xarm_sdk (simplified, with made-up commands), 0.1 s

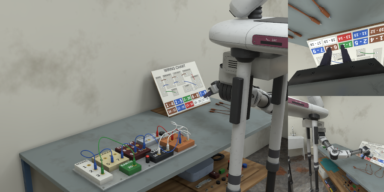R 740 -482 107, 77 0 -64, -1 100 0, 29. Base. Camera -550 1242 772, 70 -64 -30, -68 -73 -2
arm.set_servo_cartesian([740.4, -481.6, 107.3, -179.6, 50.6, -179.2])
arm.set_gripper_position(226)
base.move(0.0, 0.0, 0.0)

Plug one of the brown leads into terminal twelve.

arm.set_servo_cartesian([719.3, -543.4, 87.7, -179.5, 53.7, -186.2])
base.move(0.0, -0.1, 0.0)
